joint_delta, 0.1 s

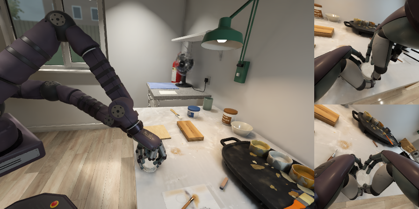R joints -15 43 -64 117 27 -4 13, 415 -580 36, 1 -1 -100, 37 -93 2, 35, tips 1 16 137, 26 69 139, 6 63 137, -9 36 58, -23 36 52. L joints -37 105 55 44 -55 17 39, 412 -580 13, -53 -56 -64, -73 69 0, 29, tips 15 -12 139, 16 -73 141, 7 -38 66, -9 -36 58, -23 -36 52. Torso joints 506. Camera 31 -852 458, 78 51 -35, 56 -83 4

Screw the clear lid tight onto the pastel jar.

R511533507493525506523485t515515500i497493500m500500501r500499500l500499500 L498498493500501495507485t503475496i502529490m500500500r500501501l500500500 T498
